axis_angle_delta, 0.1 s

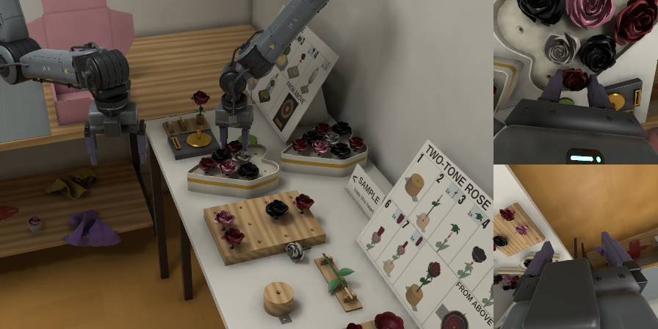R 388 54 261, 0 0 -100, 0 -100 0, 94. L 74 321 75, 0 0 -100, -26 -97 0, 47. Base. Camera 1568 247 1048, -82 6 -57, 7 100 1

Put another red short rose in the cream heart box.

right position: 0.0 0.0 0.0
left position: 0.0 0.0 0.1; gripper: 6.2
base: 0.0 0.0 0.0
